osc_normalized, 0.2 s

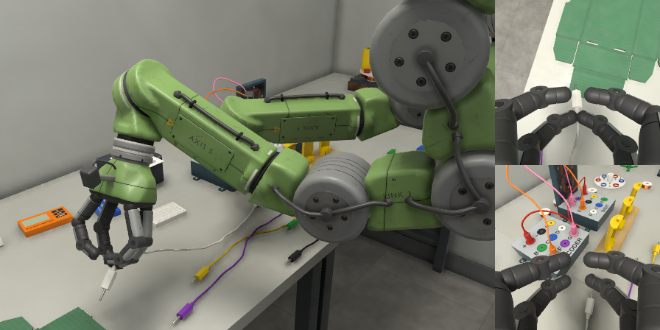R 521 -28 141, 47 -70 -54, -83 -56 -1, 11, tips 18 -14 131, 18 14 130, -18 16 147, -18 -16 146. L 414 420 138, -10 46 -88, 97 23 1, 12, tips 18 14 131, 18 -14 130, -18 -7 144, -18 7 144. Base. Camera -97 711 560, 58 -69 -43, -76 -65 0

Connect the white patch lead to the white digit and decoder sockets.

[-0.057, 0.259, -0.049, -0.041, -0.017, 0.001, 0.82, 0.000, 0.000, 0.000, 0.000, 0.000, 0.000, 0.000, 0.000, 0.000, 0.000, 0.000, 0.000, -0.059, 0.273, 0.000, 0.012, 0.009, -0.013, 0.81, 0.000, 0.000, 0.000, 0.000, 0.000, 0.000, 0.000, 0.000, 0.000, 0.000, 0.000, 0.000, 0.000, 0.000, 0.000]
